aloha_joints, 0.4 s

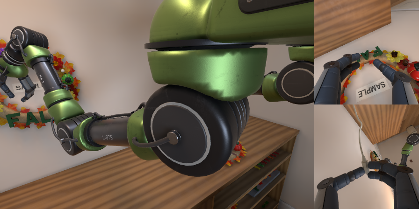R joints 9 72 74 30 -97 -126, 771 -159 571, 16 79 -59, -92 34 20, 5, tips 0 -12 128, 12 11 130, -12 9 129. L joints 20 65 82 -25 -93 -145, 735 508 482, 36 11 -93, 41 87 26, 30, tips 0 24 146, 12 -23 147, -12 -23 147. Torso joints 614. Base. Camera -67 386 630, 80 -51 -31, -54 -84 -3
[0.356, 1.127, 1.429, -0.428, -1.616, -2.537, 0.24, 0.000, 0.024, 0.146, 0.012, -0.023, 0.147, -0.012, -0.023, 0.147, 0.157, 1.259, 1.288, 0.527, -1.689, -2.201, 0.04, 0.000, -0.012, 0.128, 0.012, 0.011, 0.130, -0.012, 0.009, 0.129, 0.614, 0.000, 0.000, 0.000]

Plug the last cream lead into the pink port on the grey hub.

[0.356, 1.127, 1.430, -0.428, -1.616, -2.536, 0.24, 0.000, 0.024, 0.146, 0.012, -0.023, 0.147, -0.012, -0.023, 0.146, 0.320, 1.099, 1.586, 0.967, -1.688, -2.087, 0.00, 0.000, -0.005, 0.124, 0.012, 0.003, 0.126, -0.012, 0.003, 0.126, 0.614, 0.000, 0.000, 0.000]
